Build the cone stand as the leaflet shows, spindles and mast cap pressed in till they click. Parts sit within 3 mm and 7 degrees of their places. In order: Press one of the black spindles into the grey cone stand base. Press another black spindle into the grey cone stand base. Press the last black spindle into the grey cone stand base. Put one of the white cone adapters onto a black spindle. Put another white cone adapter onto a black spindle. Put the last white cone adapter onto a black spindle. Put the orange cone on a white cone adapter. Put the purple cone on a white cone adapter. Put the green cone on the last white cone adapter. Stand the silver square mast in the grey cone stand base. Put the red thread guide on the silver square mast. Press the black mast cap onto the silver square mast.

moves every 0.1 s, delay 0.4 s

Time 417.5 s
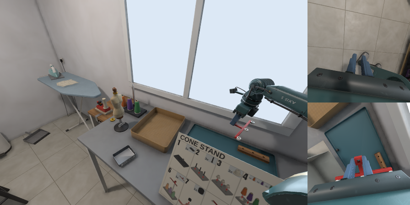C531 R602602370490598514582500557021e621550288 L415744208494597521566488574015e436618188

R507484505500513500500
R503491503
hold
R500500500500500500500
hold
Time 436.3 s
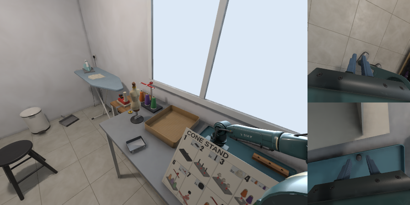C531 R575655351487598488431500572043e612568296 L415744208494597521566488574015e436618189

R500502500
hold
R500500500500500500460
R500500500500500500460
R500500500500500500461
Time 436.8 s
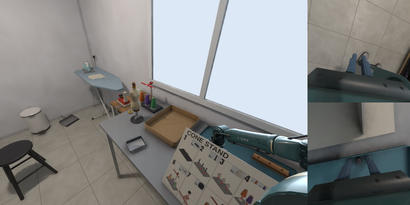C531 R575661351487598488431500573043e610571297 L415744208494597521566488574015e436618189

hold
hold
hold
hold
hold
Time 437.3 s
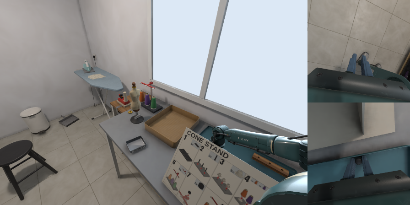C531 R575661351487598488431500573019e610571297 L415744208494597521566488574015e436618189

R500491500
R501481501500501500500
R506469506500509500500
R511462509500518500500
R515459512500526501500
R517461512500530501500
R518462513500533500500
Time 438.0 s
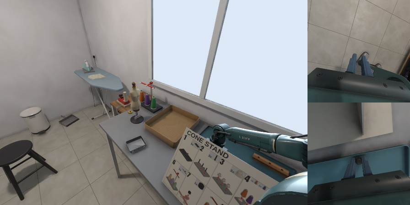C531 R575657351487599488431500573019e611569297 L415744208494597521566488574015e436618189

R517465512500533500500
R517467512500533500500
R517468511500533500500
R517468511500533501500
R517468511500533501500
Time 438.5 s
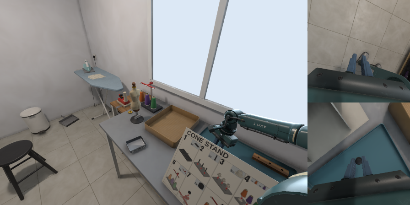C531 R583637357484599495471500596019e617560292 L415744208494597521566488574015e436618189

R517468511500533500500
R517467511500533500500
R519466511500533500500
R520465512500533500500
R519466511500529500500
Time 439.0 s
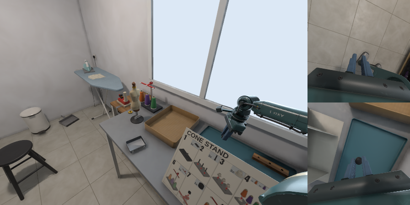C531 R592620363483598505531500595019e621553288 L415744208494597521566488574015e436618189

R517469510500525500500
R513475508500519500500
R509483505500512500500
R505491503
hold
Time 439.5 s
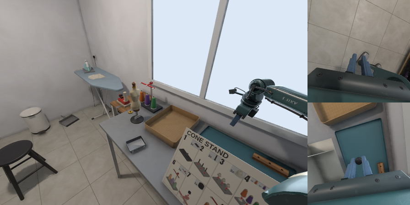C531 R602602369489599513578500562019e622550287 L415744208494597521566488574015e436618189

R500500500500500500500
hold
B501500500
B506502501
B516506504
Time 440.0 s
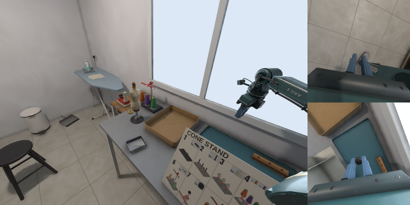C531 R606594371492599515589500545019e621549289 L415744208494597521566488574015e436618189

B529510507
R498501502500500499500 B540514509
R498501502 B548517511
B556520513
B561522515
B562523515
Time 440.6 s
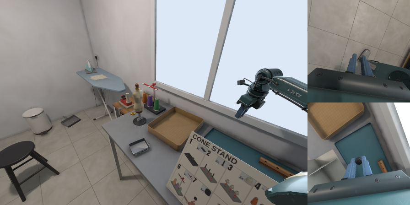C531 R606593371492598515589500546019e622549287 L415744208494597522566488574015e437618187

B561523515
B558521513
B555519513
B548517511
B539514509
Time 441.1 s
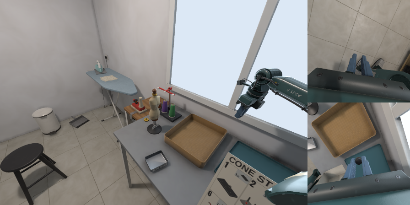C531 R606594371493599515589500545019e624549285 L415744207494598521566488574015e439618186

B528510507
B516505504
B507502502
B508502502
B519504504
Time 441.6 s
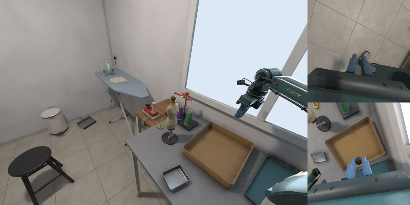C531 R606594371493599515589500545019e623549287 L415744207494598521566488574015e438618187

B533508507
B545510510
B553513512
B559514513
B563515514
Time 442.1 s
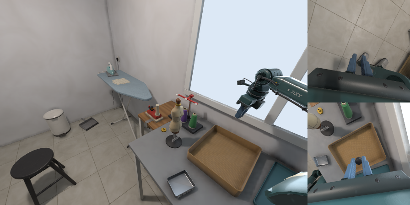C531 R606593371492598516589500545019e622549288 L415744208494597522566488574015e437618188

B565515515
B565515515
B560514514
B555513512
B546511510
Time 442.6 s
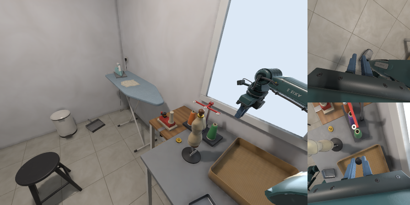C531 R606594371492599515589500545019e623549285 L415744208494597522566488574015e438618186

B537509508
B526506506
B514503504
hold
hold
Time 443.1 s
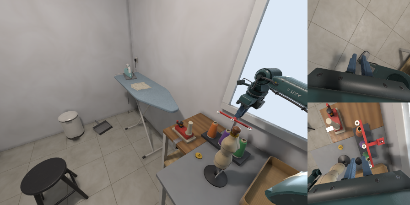C531 R606594371493599515589500545019e623549286 L415744207494598521566488574015e438618187

hold
hold
hold
hold
hold
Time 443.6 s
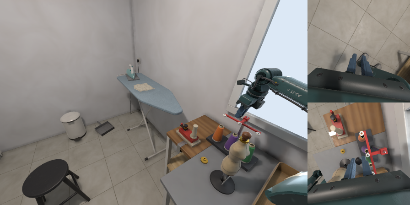C531 R606594371492599515589500545019e621549289 L415744208494597521566488574015e436618189

R503500501500505500500
R507500503500512500500
R511500505500520500500
R514500506500527500500
R515500506501531500500
R514500506501533500500
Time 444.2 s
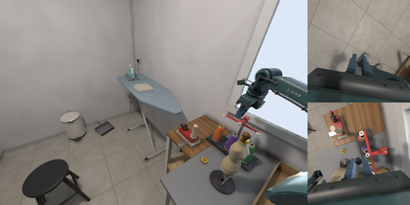C531 R606594371493599516590500543019e621549289 L415744208494597521566488574015e436618189

R514500505500533500500
R515500505500532500500
R517500506501528500500
R518500507501523500500
R517500507500513500500
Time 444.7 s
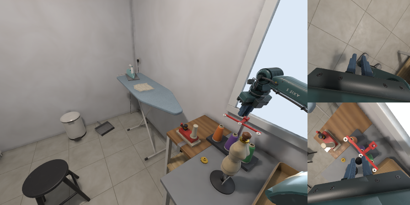C531 R613594374501598517600500496019e620550290 L415744208494597521566488574015e436618189

R515500506
R510500504
hold
hold
hold
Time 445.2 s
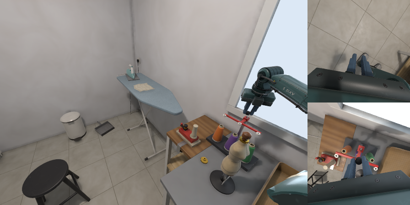C531 R622594378508598515588500453019e617551295 L415744208494597521566488574015e436618189

R503504504500500499500
R506508507501500498500
R506511508
R504512505
R502510502
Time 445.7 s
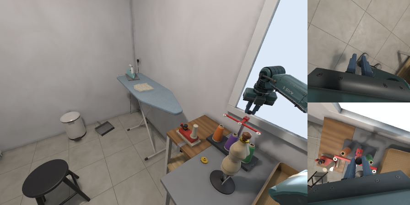C531 R624594379508598515588500453019e616551296 L415744208494597521566488574015e436618189

R501508500
R500506500
R500505500
R500504500
hold
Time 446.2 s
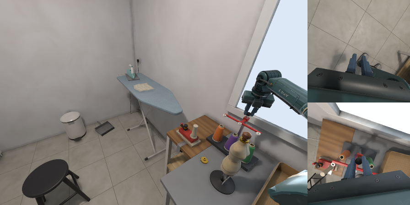C531 R626599381510598516588499453019e614553298 L415744208494597521566488574015e436618189

hold
hold
hold
R501504500500500499500
R501509500500501499500
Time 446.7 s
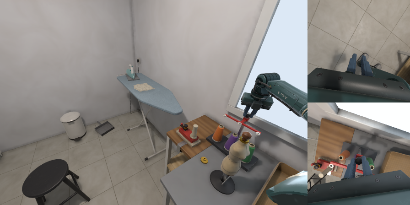C531 R626601381510598516588499453019e614554298 L415744208494597521566488574015e436618189

R501511500
R500513500
R501516501
R501519501
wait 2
R501513500
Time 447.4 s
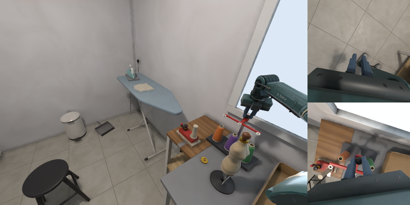C531 R627603382511598517588499452019e615554298 L415745208494597522566487574015e437618189

R501507500
R500502501
R500497500
R500496500
hold
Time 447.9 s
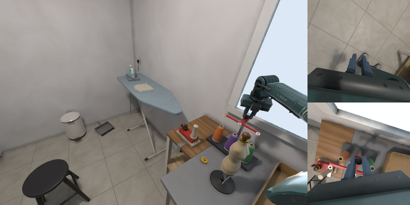C531 R627603382511598518587499452019e615554298 L415745208494597522566487574015e437618190

hold
hold
hold
R500499500500500500510
hold
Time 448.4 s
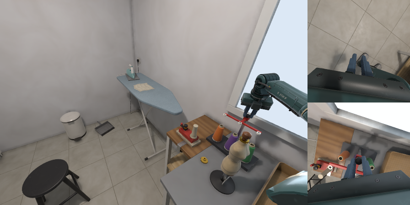C531 R627602381511598516588498452019e614554298 L415744208494597522566488574015e436618189

hold
hold
hold
R500498500
R500497500
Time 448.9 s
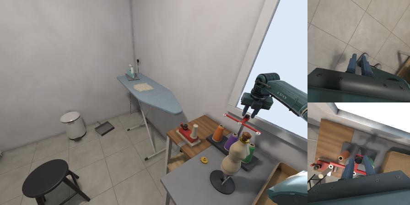C531 R627601381511598516588498452029e614554298 L415744208494597521566488574015e436618189

R500497500
hold
hold
hold
hold
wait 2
